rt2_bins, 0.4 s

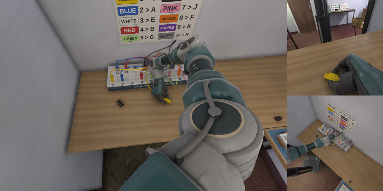R 295 -436 12, -61 -14 -78, -23 97 1, 6, tips 18 32 124, 18 62 125, 6 44 72, -10 40 63, -21 40 57. Base. Head -45 57. Camera 101 -54 698, 38 -38 -84, -71 -71 0

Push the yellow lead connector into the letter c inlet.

0 122 140 160 129 123 113 255 129 131 126 129 125 126 128 128 125 128 128 125 128 128 126 128 128 128 128 128
